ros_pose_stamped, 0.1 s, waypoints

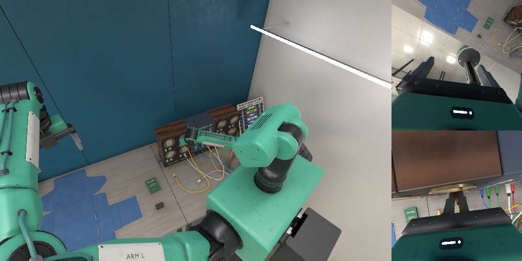R 702 -248 195, 47 -14 -87, -29 -96 0, 11. L 528 398 780, 0 0 -100, 0 -100 0, 110. Base. Camera -34 391 1283, 50 -50 -70, -70 -71 1
right_pose: {position: {x: 0.7015, y: -0.2478, z: 0.1945}, orientation: {x: 0.956, y: -0.140, z: 0.253, w: 0.038}}
right_gripper: {position: 0.0111}
left_pose: {position: {x: 0.5283, y: 0.3980, z: 0.7799}, orientation: {x: 1.000, y: 0.000, z: -0.001, w: 0.001}}
left_gripper: {position: 0.1100}
base: {forward: 0.0000, left: 0.0000, turn_left: 0.000}

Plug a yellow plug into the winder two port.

right_pose: {position: {x: 0.7013, y: -0.2474, z: 0.1944}, orientation: {x: 0.958, y: -0.134, z: 0.250, w: 0.039}}
right_gripper: {position: 0.0311}
left_pose: {position: {x: 0.5283, y: 0.3986, z: 0.7796}, orientation: {x: 1.000, y: 0.000, z: -0.001, w: 0.000}}
base: {forward: -0.0002, left: 0.0001, turn_left: 0.000}
